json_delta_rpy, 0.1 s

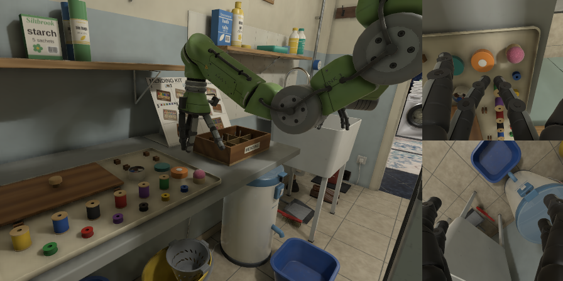R 292 -584 61, 0 0 -100, 68 73 0, 126, tips 18 -74 147, 18 74 147, -18 74 147, -18 -74 147. L 446 231 107, 0 7 -100, -100 10 0, 126, tips 18 106 126, 18 -62 153, -18 -10 155, -18 9 155. Base. Camera -33 688 331, 63 -71 -31, -74 -67 5

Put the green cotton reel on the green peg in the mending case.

{"left": {"position": {"x": -1.0, "y": 17.5, "z": -2.6}, "rotation": {"roll": 0.3, "pitch": -0.1, "yaw": 3.8}}}
